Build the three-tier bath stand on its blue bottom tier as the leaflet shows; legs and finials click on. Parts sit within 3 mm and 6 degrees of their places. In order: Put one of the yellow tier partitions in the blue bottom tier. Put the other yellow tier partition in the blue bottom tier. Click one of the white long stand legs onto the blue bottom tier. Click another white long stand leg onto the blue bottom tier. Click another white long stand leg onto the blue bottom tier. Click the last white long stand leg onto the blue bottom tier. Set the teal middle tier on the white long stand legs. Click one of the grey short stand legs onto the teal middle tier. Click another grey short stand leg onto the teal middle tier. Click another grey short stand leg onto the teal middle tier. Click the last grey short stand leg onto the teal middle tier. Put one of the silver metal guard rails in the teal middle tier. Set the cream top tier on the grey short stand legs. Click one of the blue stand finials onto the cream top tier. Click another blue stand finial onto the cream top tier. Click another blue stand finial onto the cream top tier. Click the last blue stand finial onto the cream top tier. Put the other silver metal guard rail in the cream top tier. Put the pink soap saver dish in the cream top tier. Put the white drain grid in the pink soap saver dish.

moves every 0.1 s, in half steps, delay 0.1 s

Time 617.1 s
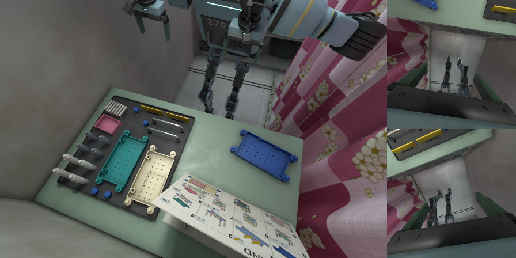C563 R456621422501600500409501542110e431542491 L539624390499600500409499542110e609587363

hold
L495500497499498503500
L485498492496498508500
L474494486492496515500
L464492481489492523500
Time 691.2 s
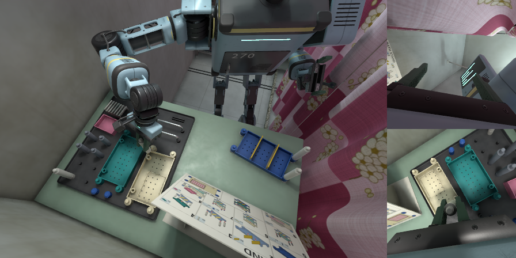C563 R455650310474590466420500560020e420612386 L614626367475419447510443582110e630670475

R609510510500496500500e535504435
R609508510e542502431
R609508510e551506426
R609510512502498499500e555510426
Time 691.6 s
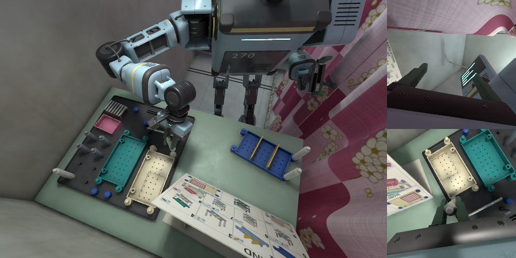C563 R478652312475590465419500559020e429613371 L614626367475419447510443582110e630670475

R609508512e564504426
R609508510500498500500e569484428
R609508510500498500500e574462433
R609506510499498498500e580450437
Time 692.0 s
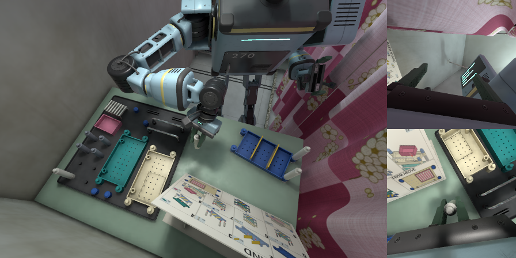C563 R502654314475590465418500557020e444610355 L614626367475419447510443582110e630669475

R607508510e588452443
R602510510500498500500e590466448
R591506507e581482460
R570510508e566498471
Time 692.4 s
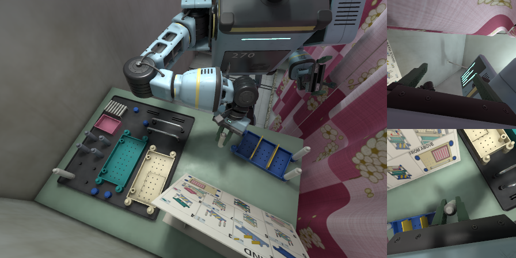C563 R525656317476590465417500557020e463602344 L614626367475419447510443582110e630669475

R548508505499498498500e545502483
R528510503e524508490
R513506502
R506502500
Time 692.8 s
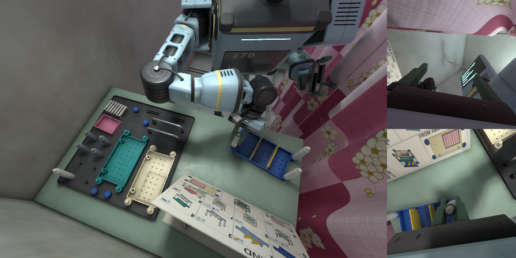C563 R534658318476591465417500556021e470603341 L614626367475419447510443582110e630670475

hold
hold
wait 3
R497508497
R496514495
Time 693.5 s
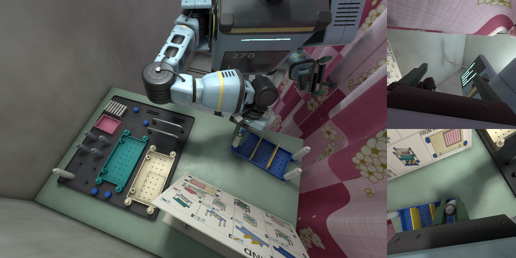C563 R535658318477591464417500556021e470604341 L614626367475419447510443582110e630670475

R497518497
R499520498
R500524500
R498528501
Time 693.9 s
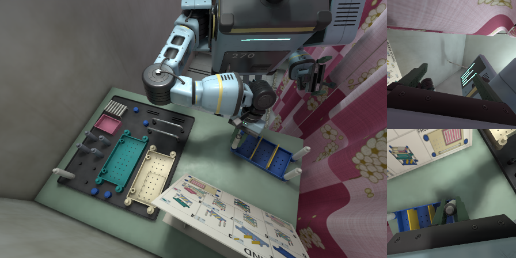C563 R534662317477591464417501556021e470606341 L614626367475419447510443582110e630670475

R500530500
R498534501
R498536501
R498532501
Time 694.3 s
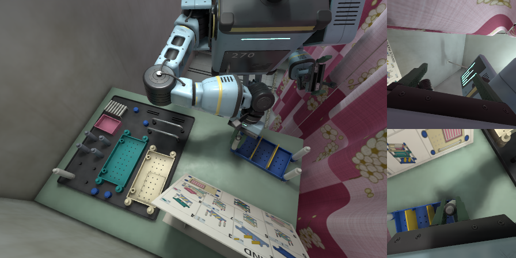C563 R535664317477590464417501556021e470607341 L614626368475419447510444582110e630670475

R498520501
R498506501
R498502501
hold
